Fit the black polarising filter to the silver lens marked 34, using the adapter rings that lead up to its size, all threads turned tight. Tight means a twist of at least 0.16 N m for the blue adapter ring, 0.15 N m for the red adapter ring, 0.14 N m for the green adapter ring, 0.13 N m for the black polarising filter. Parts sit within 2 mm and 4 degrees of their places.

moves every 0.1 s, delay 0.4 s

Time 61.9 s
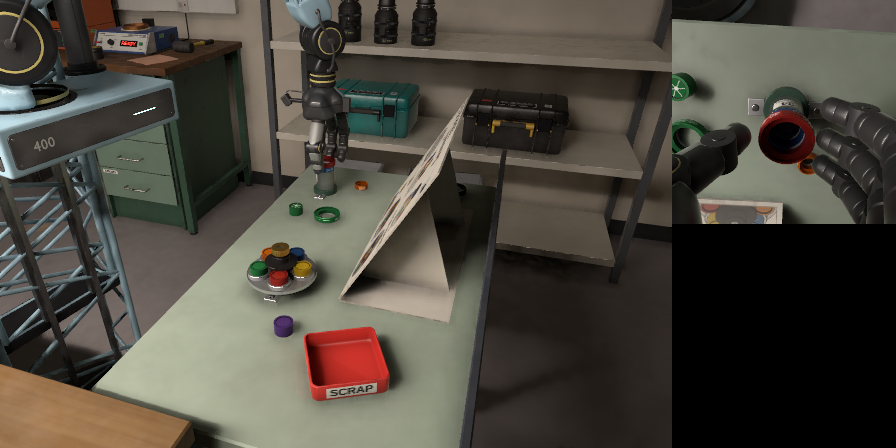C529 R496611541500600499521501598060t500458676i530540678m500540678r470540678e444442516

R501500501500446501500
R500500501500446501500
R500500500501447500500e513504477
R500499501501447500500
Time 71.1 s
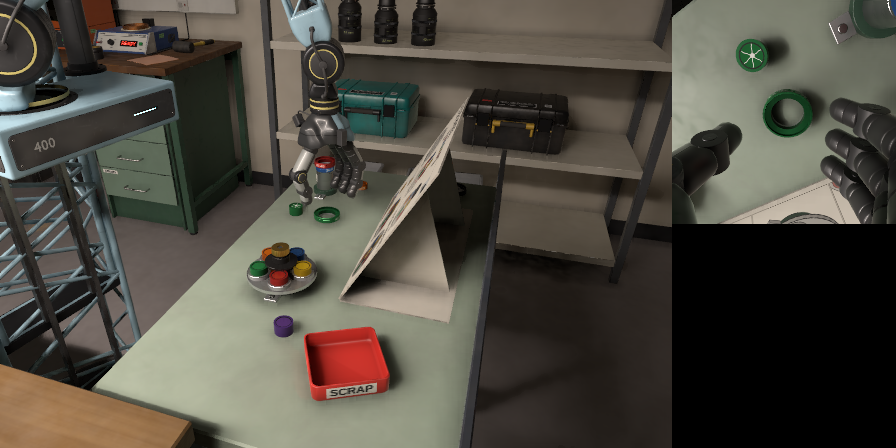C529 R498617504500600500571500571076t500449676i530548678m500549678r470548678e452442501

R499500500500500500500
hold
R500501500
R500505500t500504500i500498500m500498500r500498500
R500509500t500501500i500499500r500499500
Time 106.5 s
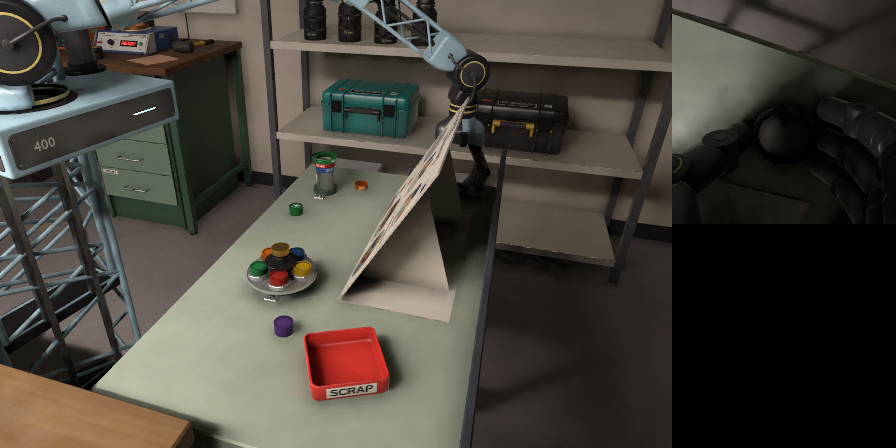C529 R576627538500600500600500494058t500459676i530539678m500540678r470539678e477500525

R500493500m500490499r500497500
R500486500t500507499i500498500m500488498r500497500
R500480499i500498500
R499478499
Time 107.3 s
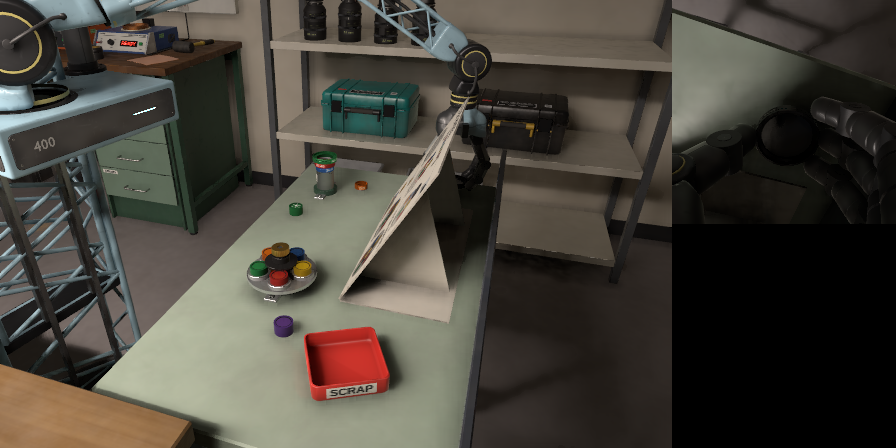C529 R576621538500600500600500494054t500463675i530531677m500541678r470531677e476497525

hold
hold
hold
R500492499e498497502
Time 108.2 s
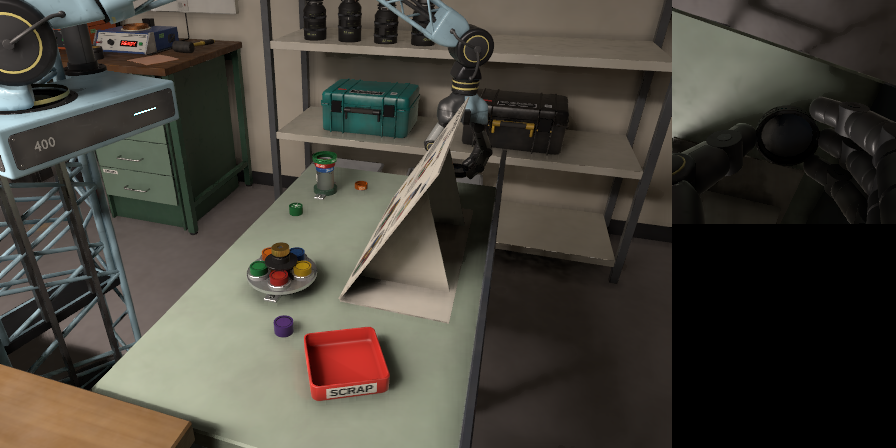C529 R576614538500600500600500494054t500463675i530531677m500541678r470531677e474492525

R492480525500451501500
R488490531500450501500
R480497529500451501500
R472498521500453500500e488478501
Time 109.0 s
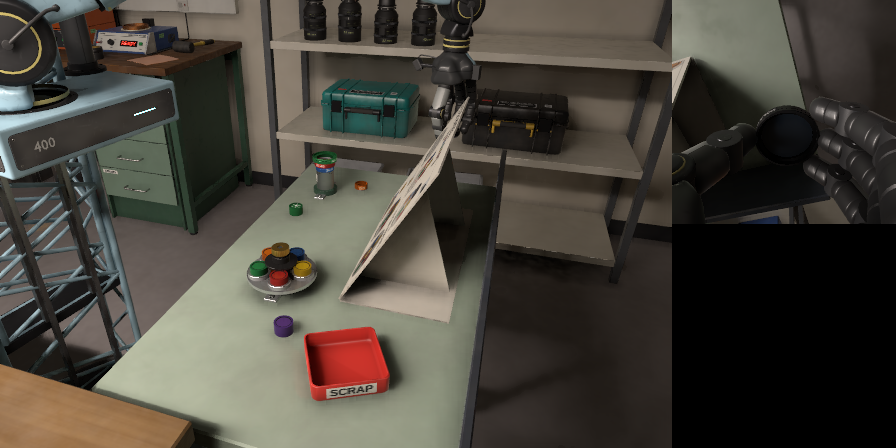C529 R570594552500600500553500585054t500463675i530531677m500541678r470531677e469477522

R448498490500453501500
R448498488500452501500
R446499487500449501500e484469474
R444499486500447501500e484471473
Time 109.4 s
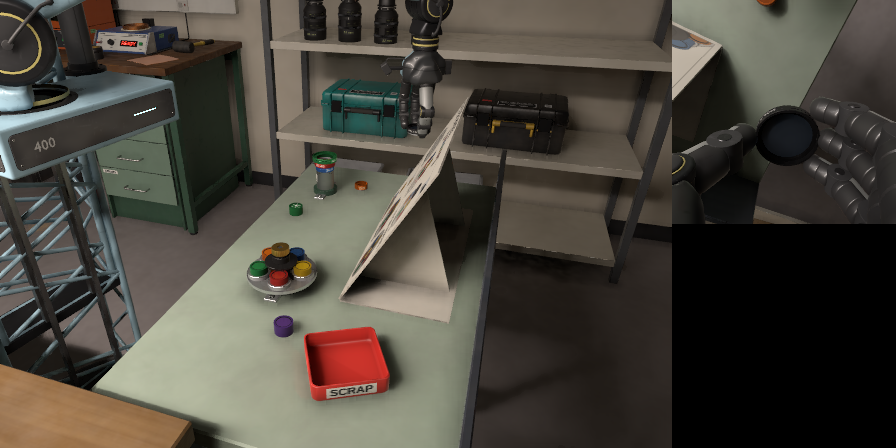C529 R552594554500600500485500599054t500463675i530531677m500541678r470531677e462462518

R442499486500446501500e484473472
R444499486500445501500e487478471
R451499488500445502500e491483472
R461500490500450502500e495489475
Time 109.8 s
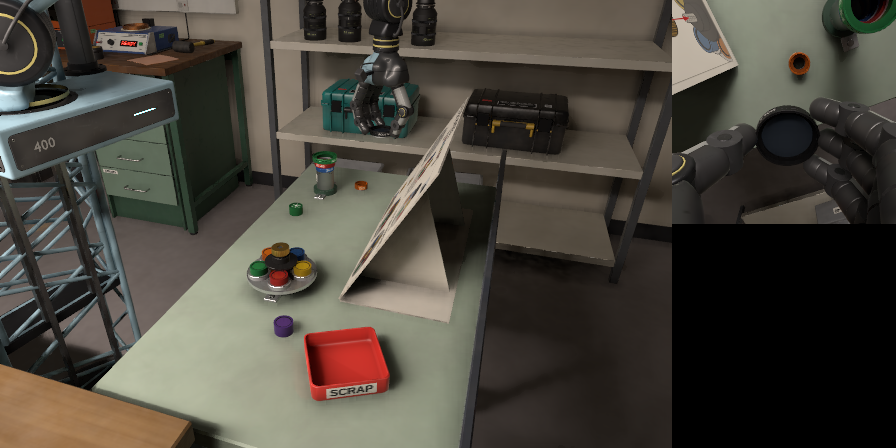C529 R529594549501600500422501562054t500463675i530531677m500541678r470531677e455447507

R473500493500461501500e500495476
R483500496500474501500e505499478
R493499498500488501500
hold
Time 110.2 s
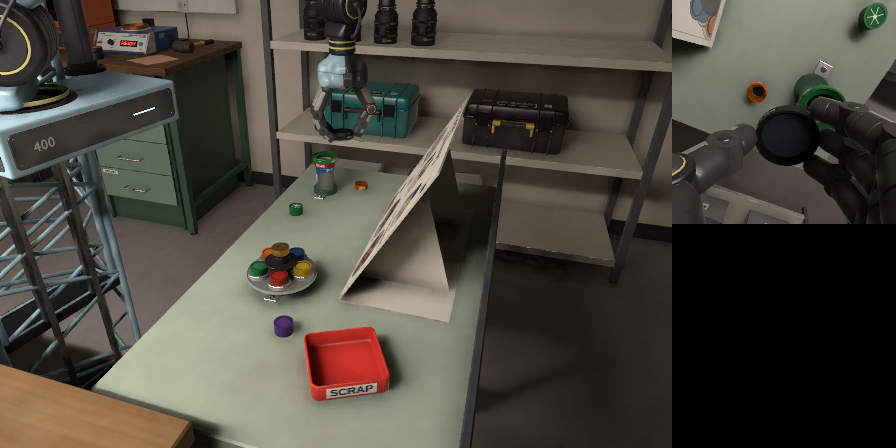C529 R505594543501600500401501483054t500463675i530531677m500541678r470531677e448437495

hold
Rm500487498
R500502499
R500506500e506505497
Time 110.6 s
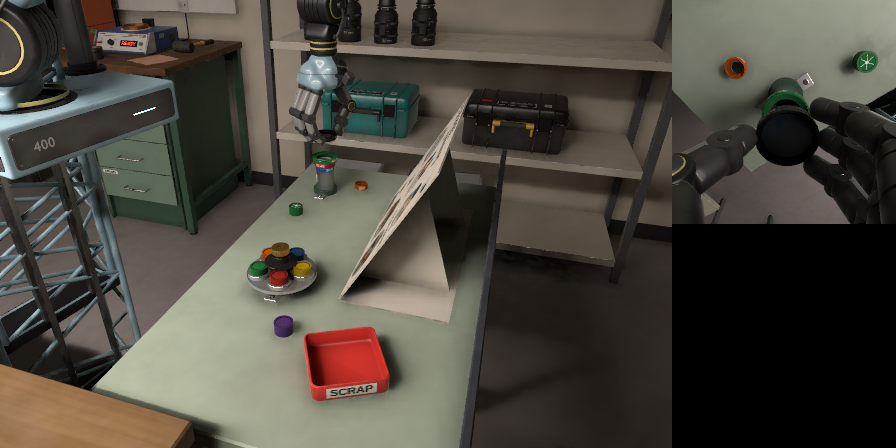C529 R497594541501600500417500444054t500463675i530531677m500541678r470531677e449435487

R500511501t500507499m500488498e511509496
R500515500e513511497
R500517501e511511501
R499515501e508509504
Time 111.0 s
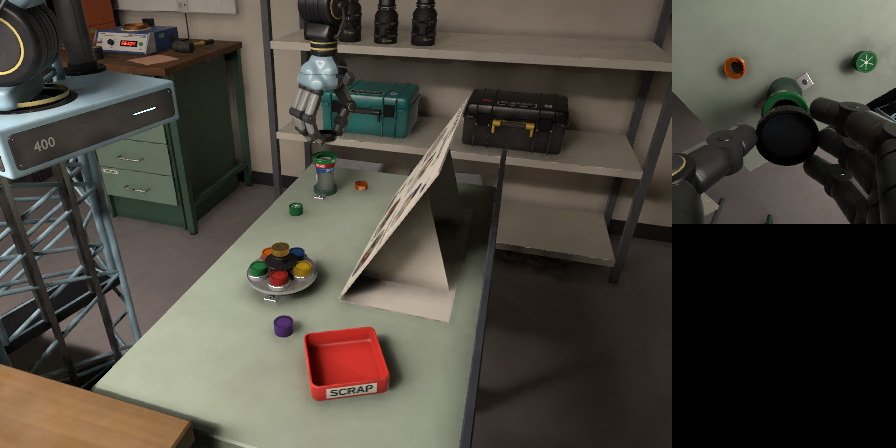C529 R497594541500600500417500444054t500463675i530531677m500541678r470531677e449435487

R500512500e506506505
R500507499e504503503
R499504499t500506499e502502502
R499503500m500489498e501502501
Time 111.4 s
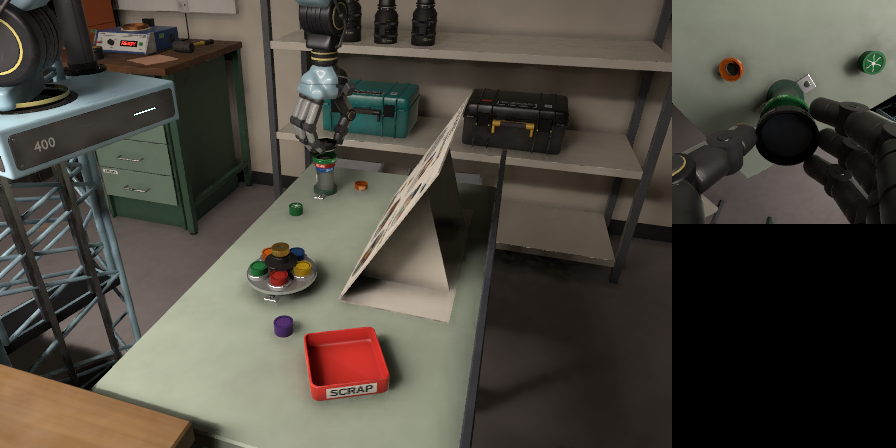C529 R497600542500600500417500444054t500463676i530531677m500540678r470531677e454440486

Re501502501
R500502500
hold
hold
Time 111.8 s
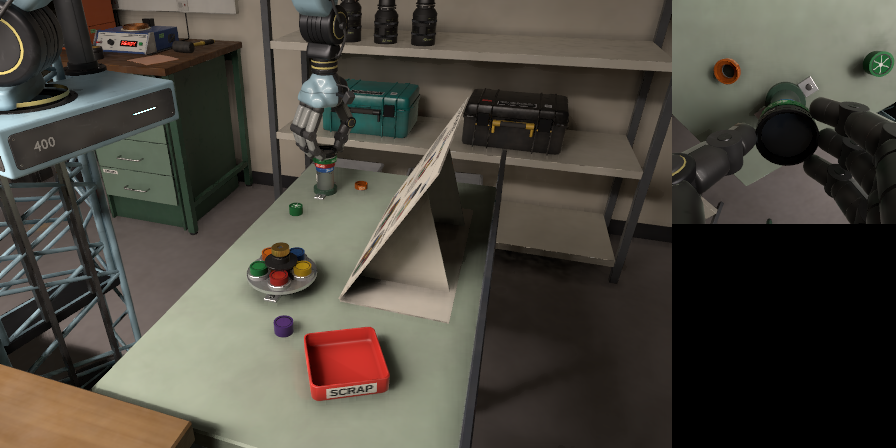C529 R497604541500600500417500444054t500463676i530531677m500540678r470531677e456442488

R500501500500511500500
R500501500500525500500
R500502500500538500500e490495519
R500502499500548500500
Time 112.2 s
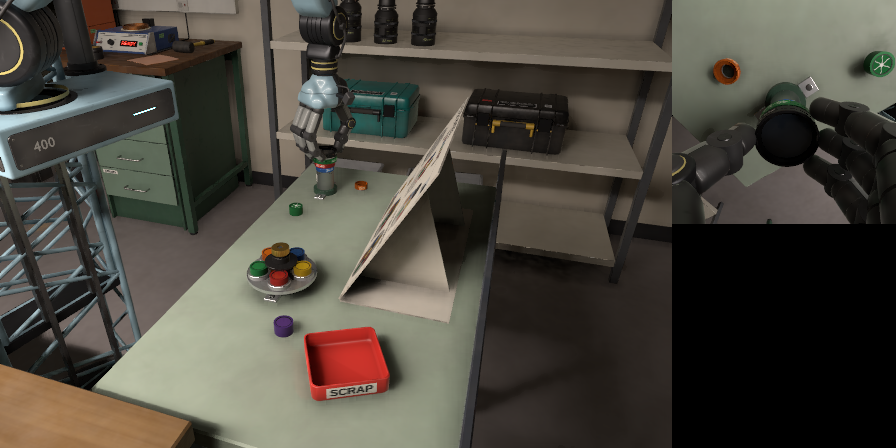C529 R497604542500600500417500444054t500463676i530531677m500540678r470531677e456442488

R500501499500552500500
R500501499500553500500
R499501499499554500500
R499501499499554500500e485497529
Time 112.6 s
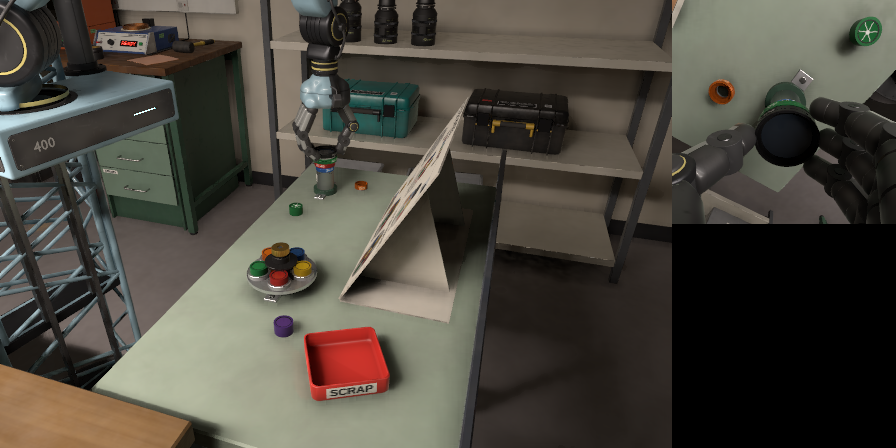C529 R497604541500600500400500494054t500463676i530531677m500540678r470531677e452440495

R499501499499553499500
R499501500499553499500
R499501500500553500500
R499501500500553500500
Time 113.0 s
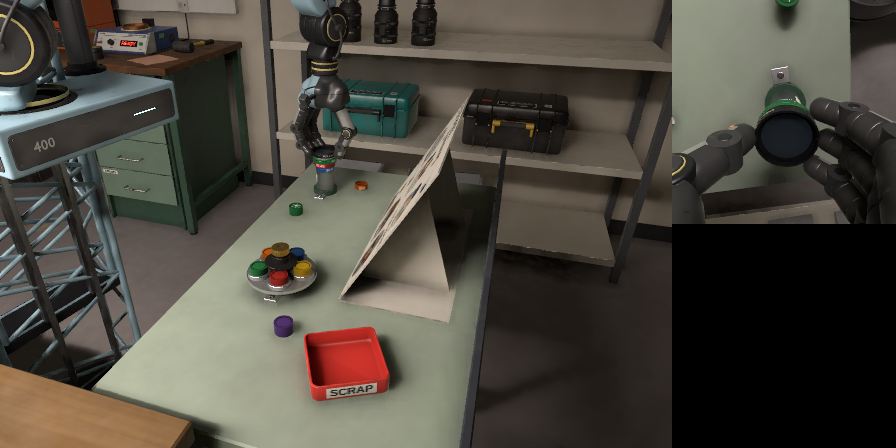C529 R497604541500600500420499560054t500463676i530531677m500540678r470531677e449439501

R499501500499553500500
R498501500499553500500e485503528
R499501500499554500500
R499501501500554499500
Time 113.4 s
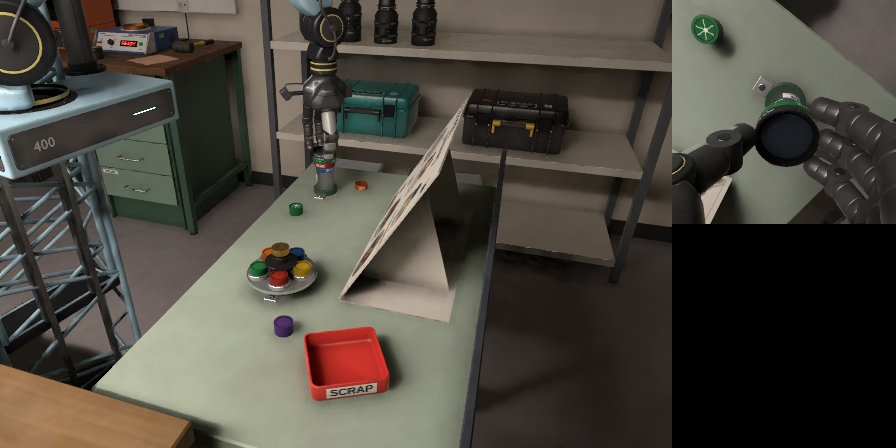C529 R496604541500600501487499599054t500463676i530531677m500540678r470531677e442438512

R499501501500553499500
R499501501499553500500
R499501501499553500500e484509529
R500501501500553499500
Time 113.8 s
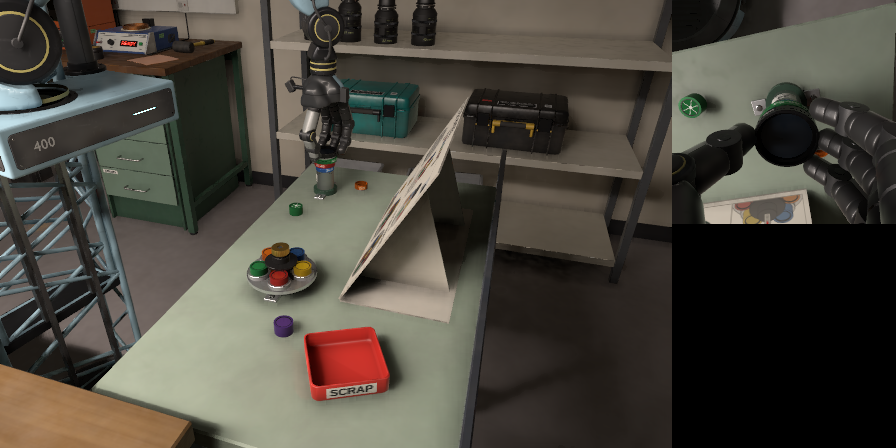C529 R496604541500600500563500578054t500463676i530531677m500540678r470531677e436439522

R500501501500552499500
R500501501499551500500e485512527
R500500502499550500500
R500501501500549499500e485513525
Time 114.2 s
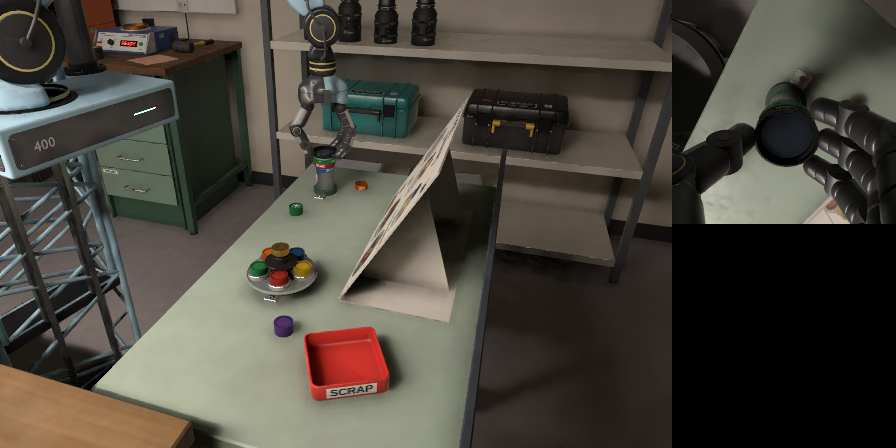C529 R496605541500600500600500510054t500463676i530531677m500540678r470531677e430441532

R500501501500549499500
R501500501500548500500
R501500501500548500500
R501501500500547499500e487516524
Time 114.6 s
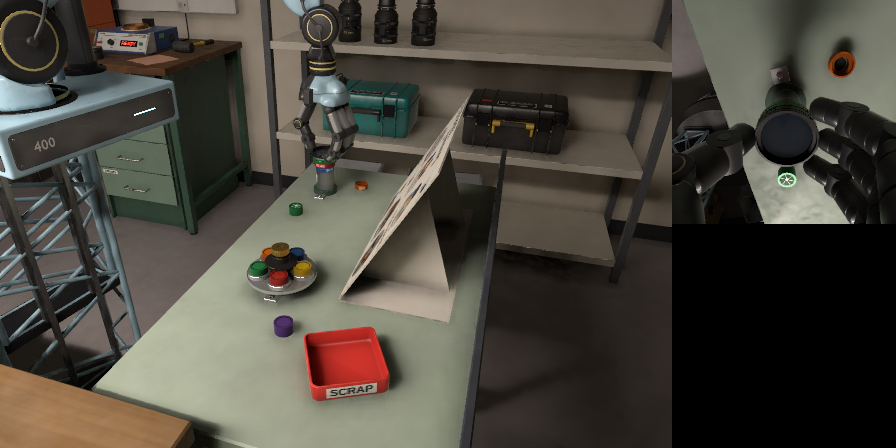C529 R496605542500600500579500438054t500463676i530531677m500540678r470531677e424445543

R501500500499546499500
R501500500499546500500
R501500500500546500500
R501500500500544499500e489517518
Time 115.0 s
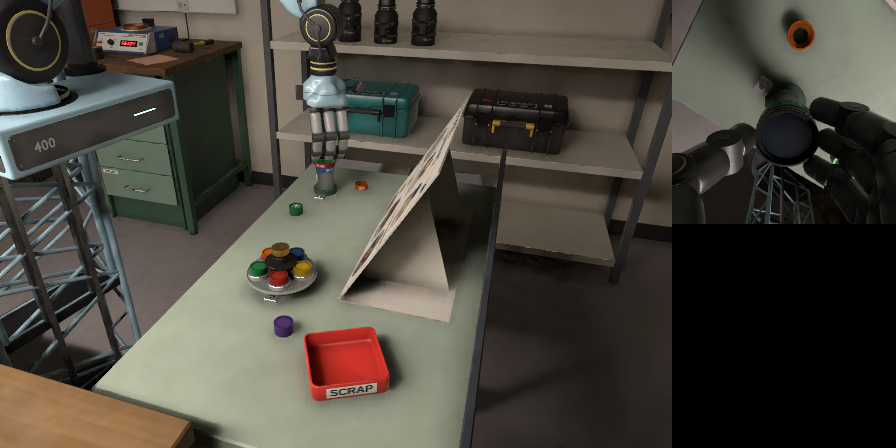C529 R496605542500600500517500402054t500463676i530531677m500540678r470531677e418451552

R500500500500544499500
R500500500500542499500
R500500499500539500500
R500500500500536500500
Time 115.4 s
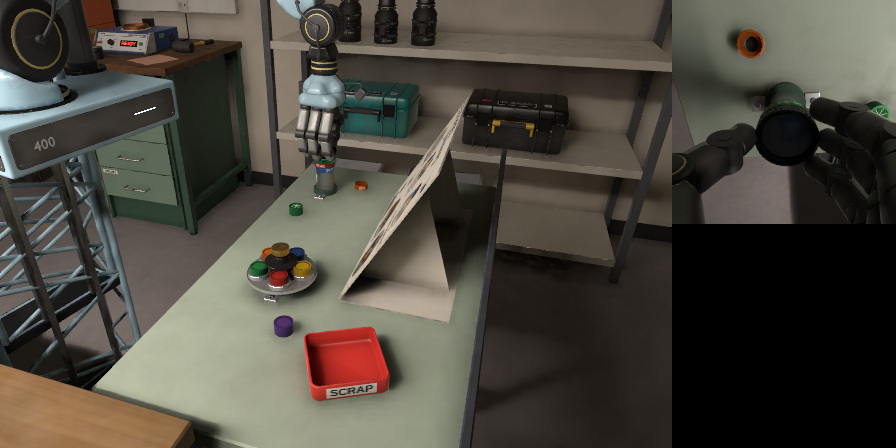C529 R496605542500600500450500413054t500463676i530531677m500540678r470531677e413457561

R500500500500534500500e499504503
R500500500500531500500i500501500e502499498
R500500500500521500500e502497497
R500500501500509500500
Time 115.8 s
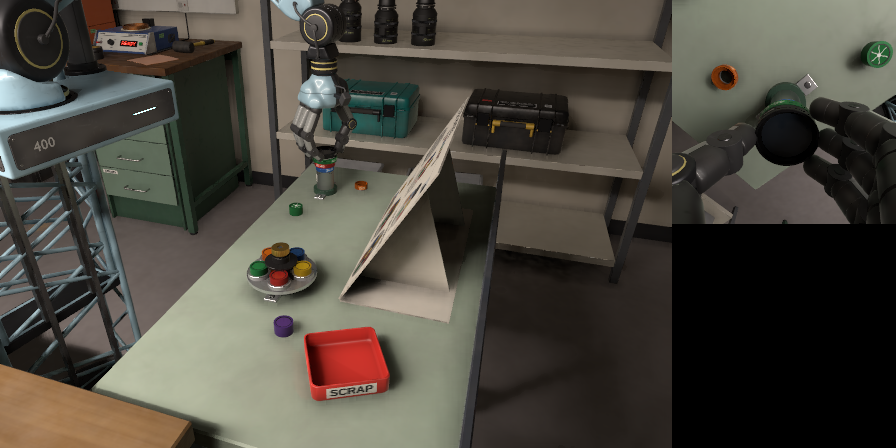C529 R497605542500600500409500459054t500463676i530531677m500540678r470531677e410464567

hold
R500500500
Ri500499500
R500500500500499500500t500503499m500495499
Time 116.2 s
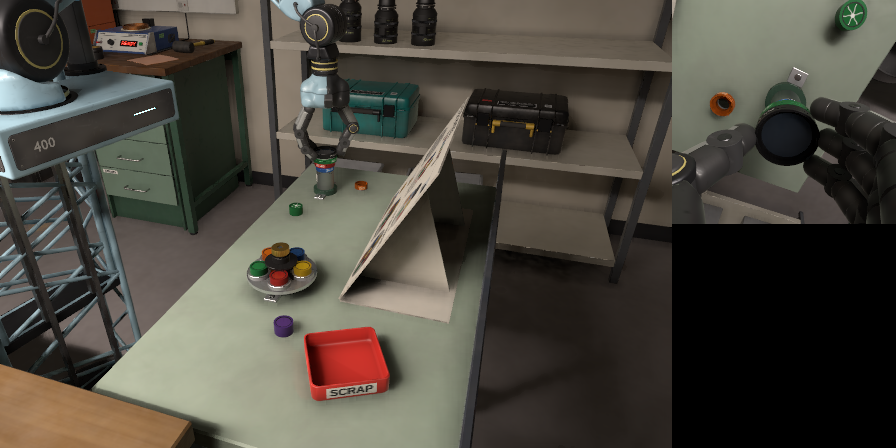C529 R497605542500600500400500497054t500463676i530531677m500540678r470531677e410464567

R500500501500497500500t500499500i500501500m500500501
R500500501500495500500m500501500r500501500
R500500500500494500500t500499500i500502500
R500500500500489500500t500499500i500502500m500501500r500502500
R500500500500480500500t500498500i500502500m500501500r500503500
R499500500500469500500t500494500i500506500m500505500r500507500
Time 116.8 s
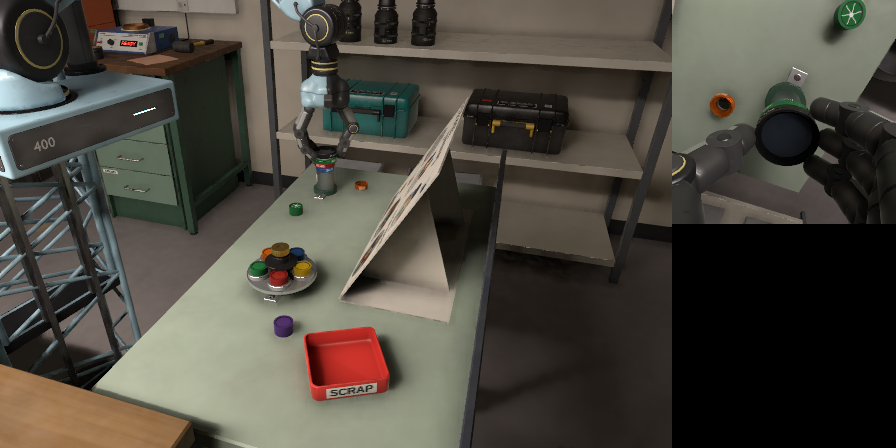C529 R497605542500600500400500495056t500462676i530531677m500541678r470531677e410464567

R499500500500460500500t500493500i500510500m500508499r500511500
R499499500500456500500i500509501m500505500e509485484
R499499500500456500500m500502500r500506501
R499500500500455501500i500503501m500498500
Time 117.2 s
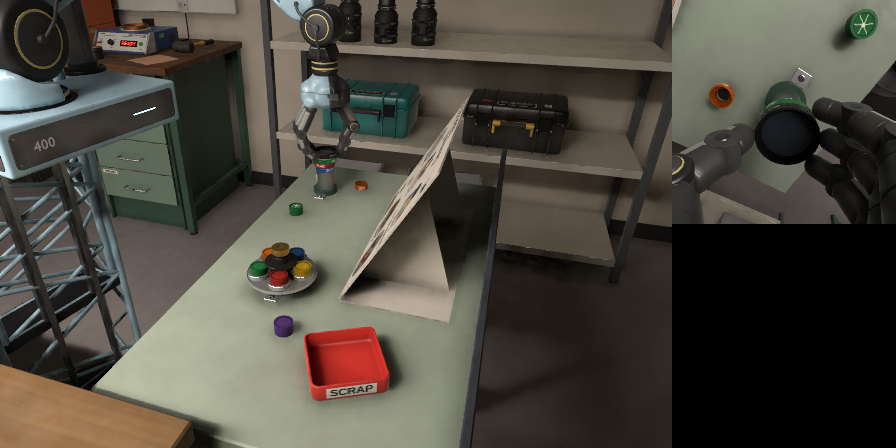C529 R497605542500600500404500471059t500461676i530533677m500543679r470533677e412460564

R499500500500454501500m500497500e512486481
R499500499501454501500m500497500
R499499500501453500500m500497500e511486480
R499499499500452500500
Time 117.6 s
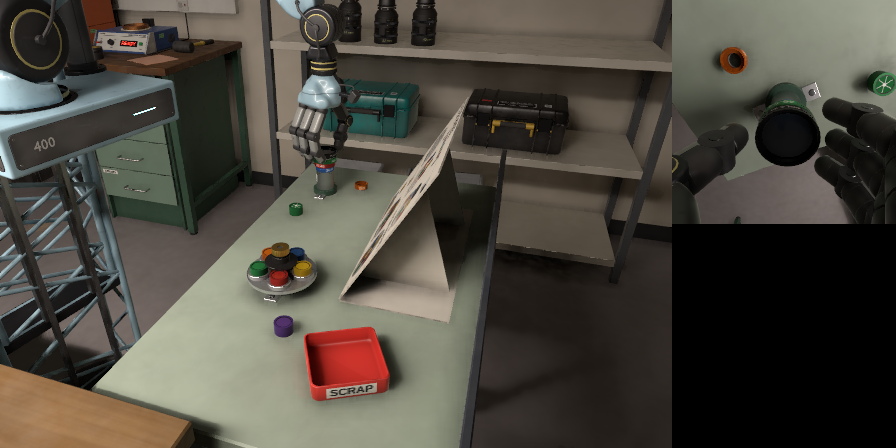C529 R496605542500600500436500423071t500455676i530542678m500549678r470543678e415455558

R498500500500452501500
R499500499500452501500
R500500498501451501500
R499499499501450501500e513490476
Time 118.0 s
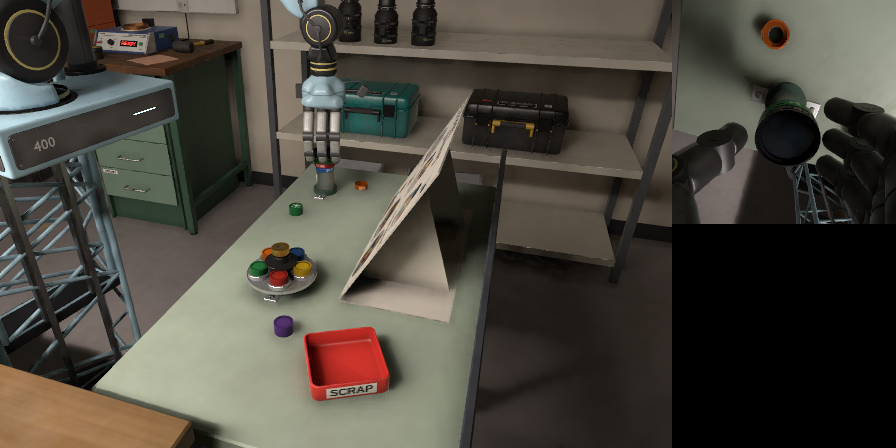C529 R496605542500600500501500400068t500454676i530543678m500546678r470544678e420449550

R499499499500449500500
R499500499500449500500
R500500498501449501500
R500500498501448501500
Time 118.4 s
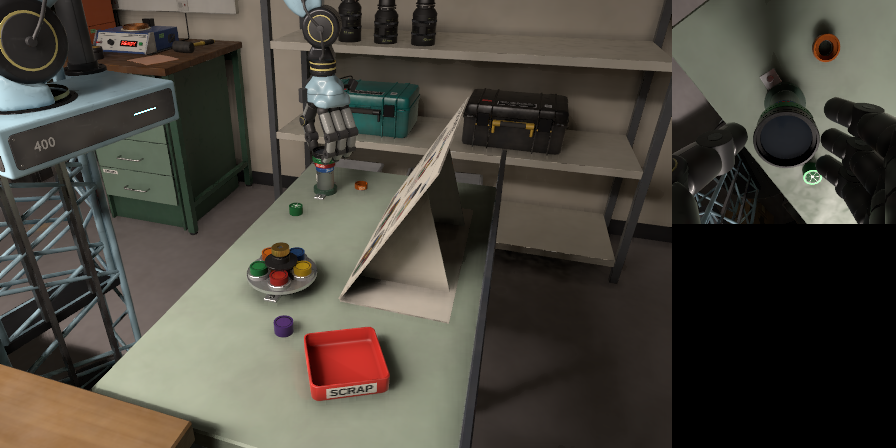C529 R496605542500600500569500428067t500454676i530544678m500545678r470544678e426444539

R500499499500447500500e513494478
R500499499500447500500
R500500499500447501500
R501500498501447501500e514499476
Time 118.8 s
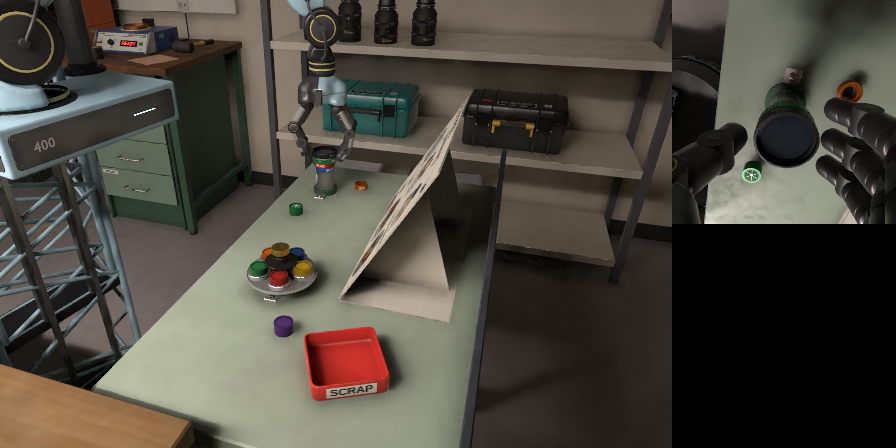C529 R496605542500600500600500497067t500454676i530544678m500545678r470544678e432440529

R501500499501446501500
R501500500500446501500
R501500500500447500500
R501500500501447500500
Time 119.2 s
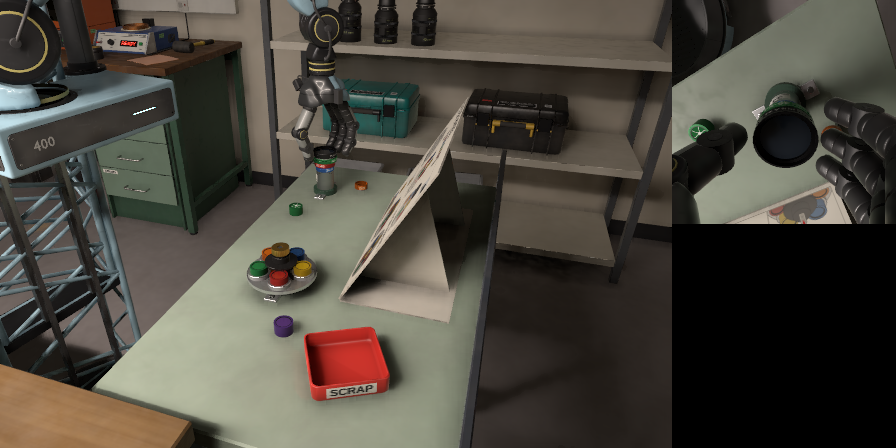C529 R496605541500600499570500571067t500454676i530544678m500545678r470544678e438438519

R500499500501447501500
R501499499500446501500e513503477
R501500500501446500500
R500500501501447500500
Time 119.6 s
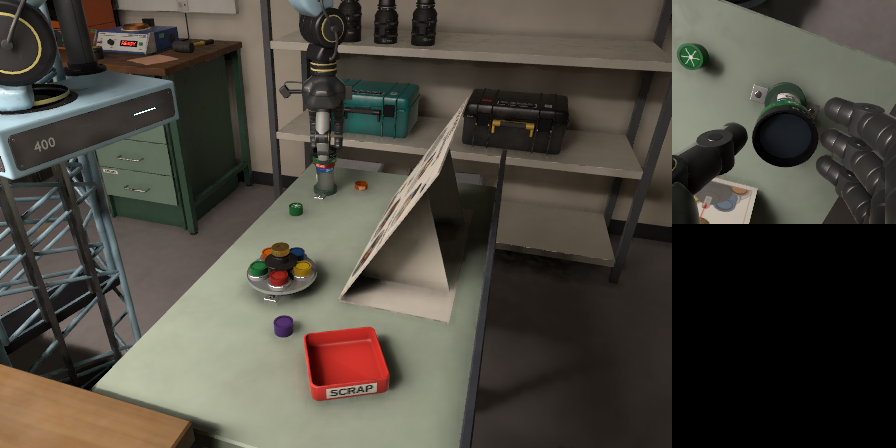C529 R496605541500600499496501600067t500454676i530544678m500545678r470544678e444438509

R500500500500447500500
R500500501500447500500e513506478
R500500501501449501500
R500500500501457501500
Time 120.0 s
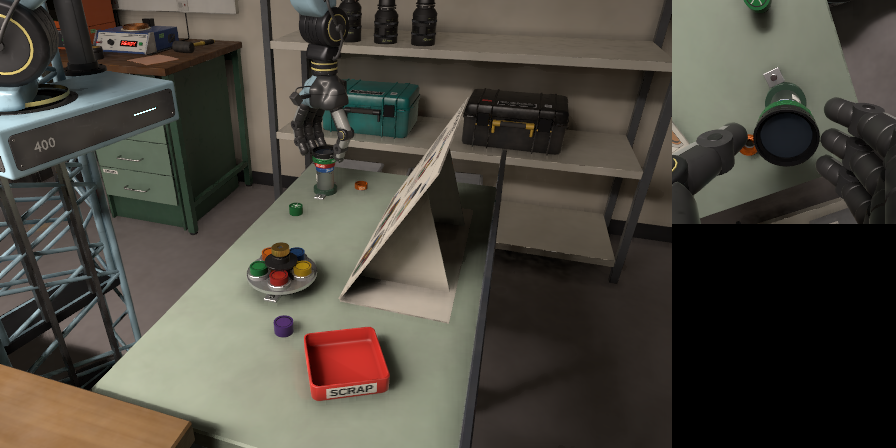C529 R497605541500600500423500564067t500454676i530544678m500545678r470544678e450439498

R500500500501466500500
R499500501500480500500e503502494
R499500501500493500500
R500500500
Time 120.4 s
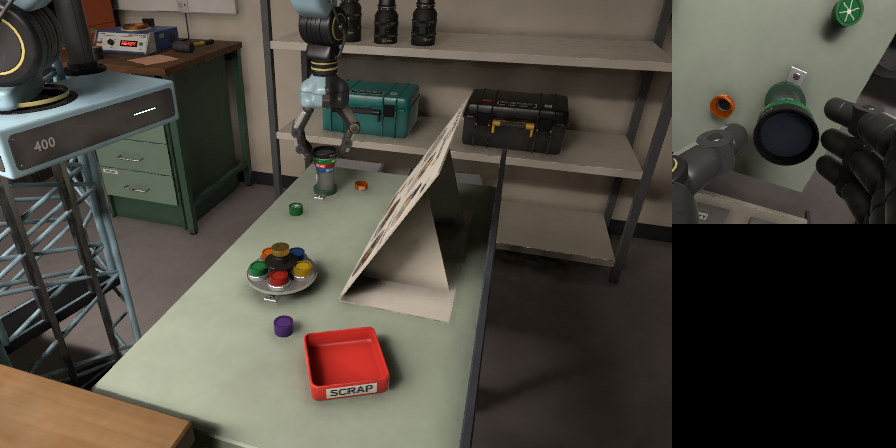C529 R497605542500600499401500489067t500454676i530544678m500545678r470544678e456442488

hold
Rt500501500i500499500m500499500r500499500
R500500500500502500500t500505500i500495500m500495500r500495500
R500500500500503500500
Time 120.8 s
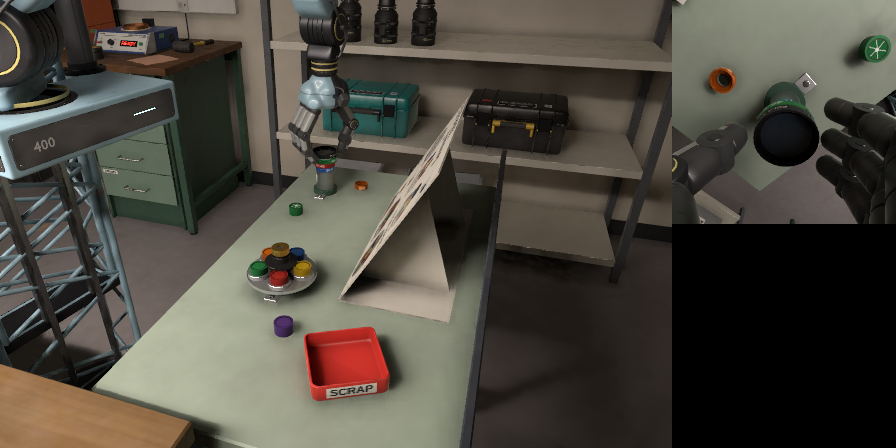C529 R497605542500600500410500457067t500454676i530544678m500545678r470544678e459444484

R500500500500504500500t500505500i500495500m500495500r500495500
R500500500500504500500t500505500i500495500m500500499r500494500
R500500500500506500500t500505500i500495500m500500499
R500500500500509500500t500502500i500499500m500498500r500499500
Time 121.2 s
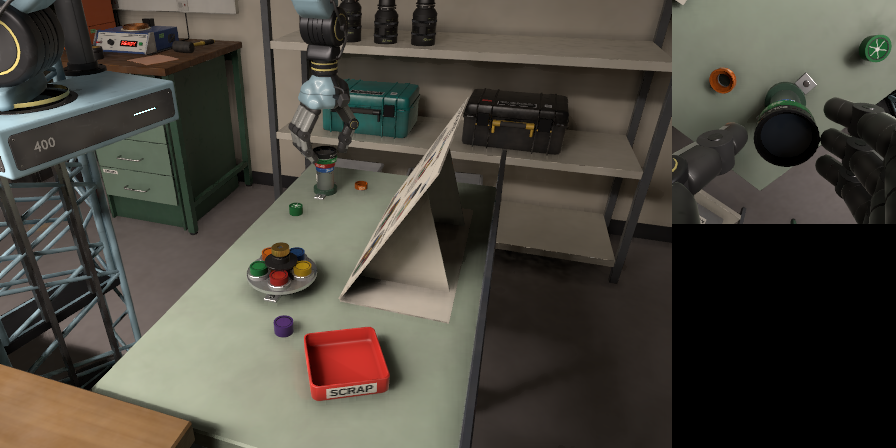C529 R497605541500600500409500458065t500455676i530543678m500544678r470543678e459444484

R500500499500516500500t500504499i500499499m500496500r500499499
R500500498500525500500t500507498i500498499m500494500r500498499
R500500499500537500500t500508498
R499500499499547500500t500509498i500496499m500492499r500496499
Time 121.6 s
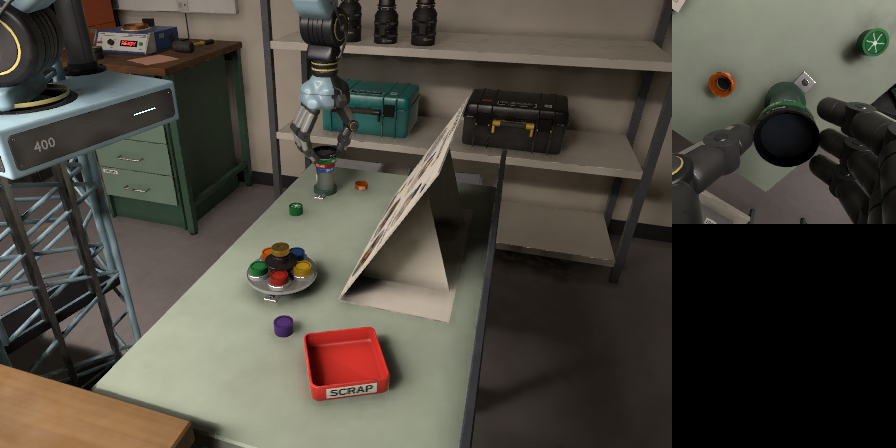C529 R497605542500600500406500466058t500461676i530536678m500542678r470536678e458443485

R499500499499552500500i500496500
R499500499499553499500r500497500e485493528
R498500499499553499500t500509499i500498500m500492499r500498500
R498500500500553500500i500498500m500491499r500498500
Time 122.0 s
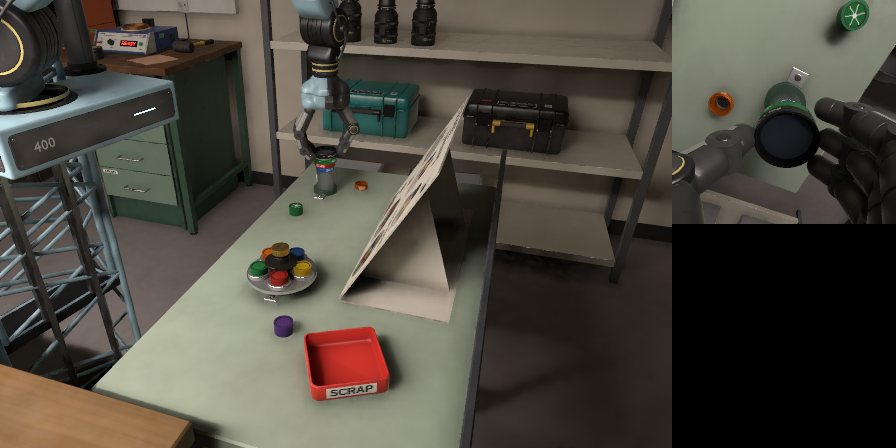C529 R497605541500600500400500502055t500463675i530535677m500541678r470534678e456442489

R498501500500553500500i500499500e486498525
R498500500499553500500t500507499m500493499r500500501
R498500501499553500500t500505499i500501500m500493499r500501500
R499501501499553500500t500504499i500502500m500494499r500502500
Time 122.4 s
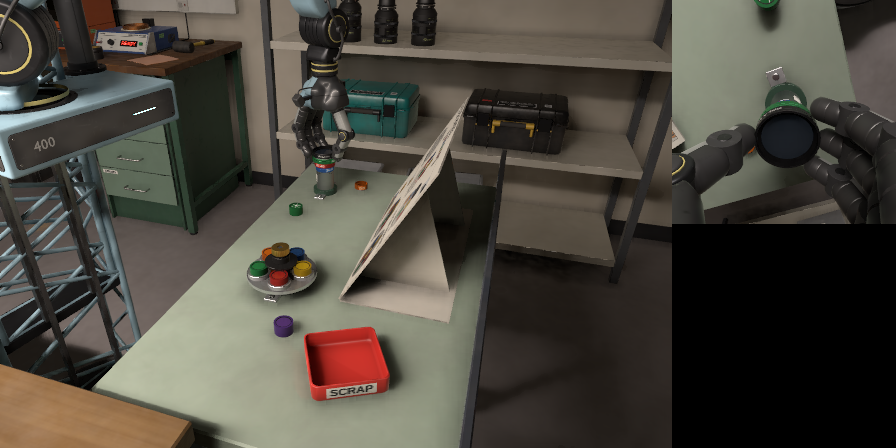C529 R497605541500600500432500574054t500463675i530531677m500540678r470531677e450439500

R499500501499553499500t500503499i500503500m500495499r500502500
R499500501499553499500
R499501501500553500500t500505499e486503526
R499501501500553500500t500508498i500499500m500494499r500499500
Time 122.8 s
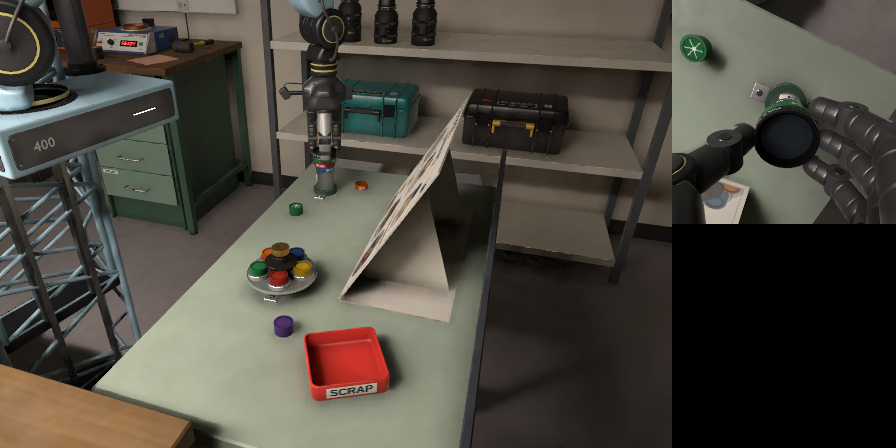C529 R496605541500600500507500600054t500463676i530530677m500540678r470531678e444438509

R499500501499553499500t500511498i500497500m500493499r500497500
R500500501499553499500
R500500501500553500500
R501500501500553500500t500508499r500501500
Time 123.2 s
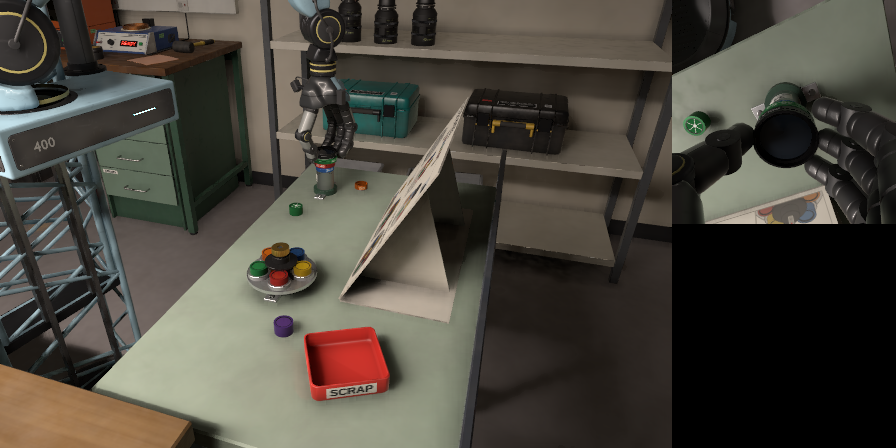C529 R496605541500600500577500563055t500462676i530533677m500540678r470532677e438439520

R501500501499552499500t500505499i500501500m500493499e485509527
R501500501499551499500t500503499i500503500m500494499r500503500
R501500501500550499500t500502499m500495499r500503500
R501500500500549500500e486512525
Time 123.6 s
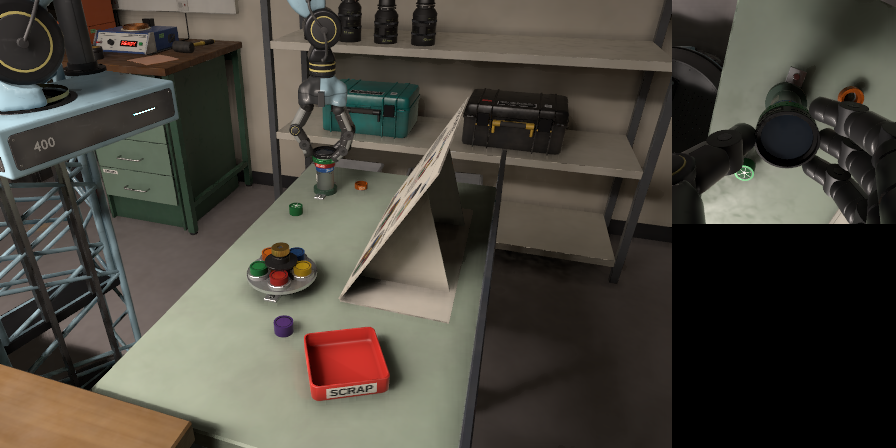C529 R495605542500600500599501487054t500463676i530530677m500540678r470530677e432441530

R501500500499548500500t500505499m500494499r500501500
R501501500499548499500t500509499i500498500m500493499r500498500
R501500499500547499500t500510498i500497500m500491499r500496500
R501500499500547499500e487515522
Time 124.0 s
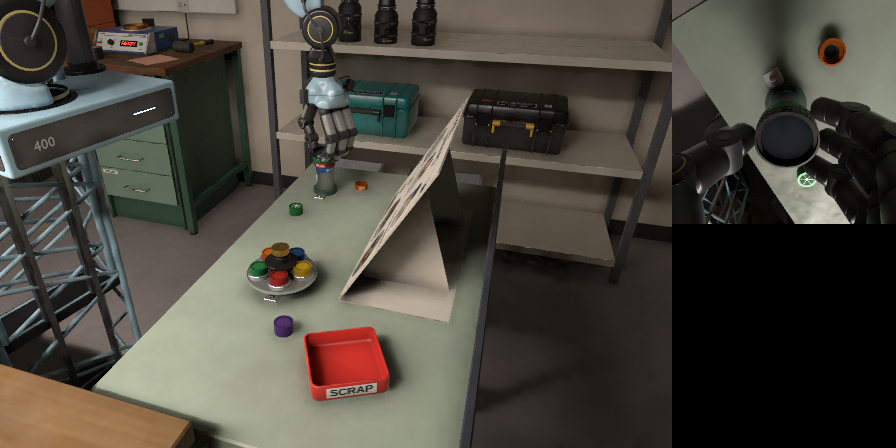C529 R496605542500600500553501415055t500462676i530532677m500540678r470533678e424446544

R501500499499547500500r500498500
R501500499499546500500t500506499i500501500m500492499r500501500
R501500498500546500500t500503499i500502500m500493499r500502500
R500500498500545499500t500502500m500494499r500503500e488516519
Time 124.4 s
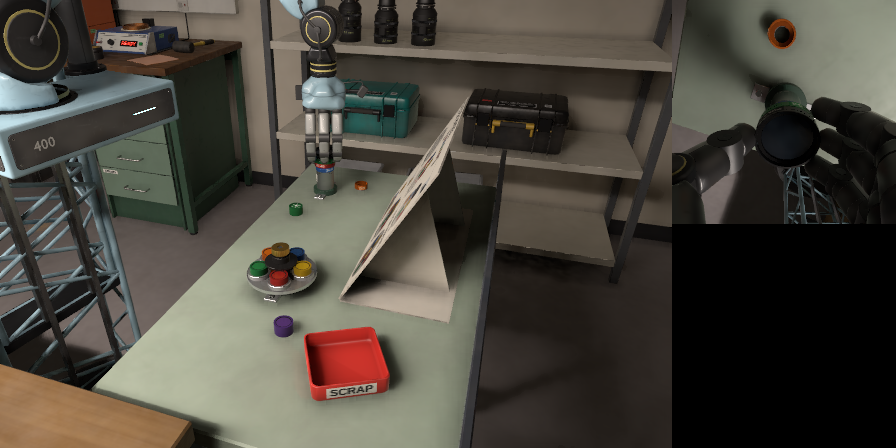C529 R496605542500600500492500400054t500463676i530531677m500541678r470532678e420450551

R500500499499544499500t500501500i500502500
R500500499499542500500t500503499m500493499
R500500499500536500500t500505499i500499500r500499500
R500500499500526500500t500507499m500492499e494510509
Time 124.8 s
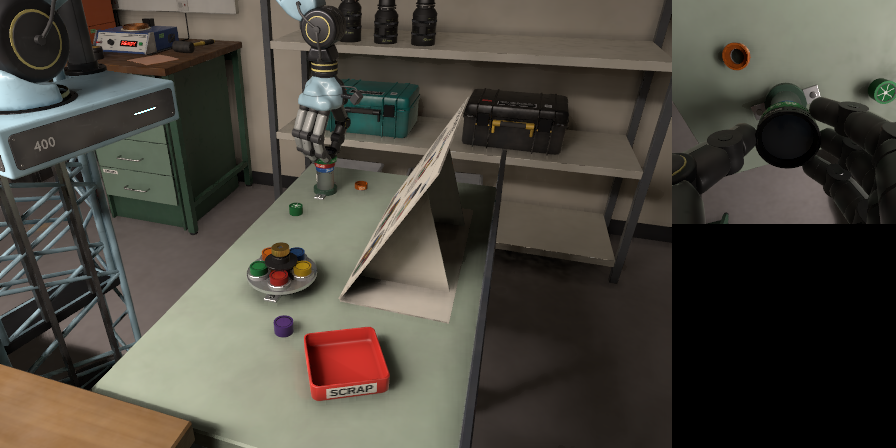C529 R497606542500600500429500430054t500463676i530531677m500541678r470530678e415457559

R500500499500513500500t500508499i500498500r500498500
R500500500500504500500t500507499
Rt500506499
Rt500504499i500501500m500493499r500501500
